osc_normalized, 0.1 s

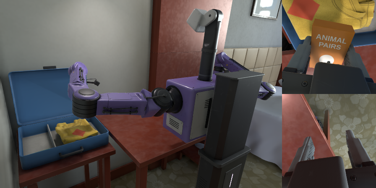R 300 -450 233, 0 0 -100, -17 -99 0, 60. L 447 464 184, -2 -8 -100, 95 -30 1, 59. Base. Camera -493 684 587, 80 -50 -32, -52 -85 4

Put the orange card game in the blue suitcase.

[0.000, 0.000, 0.000, 0.000, 0.000, 0.000, -0.28, 0.003, 0.142, -0.013, -0.003, 0.002, 0.059, -0.15, 0.000, 0.000, 0.000]
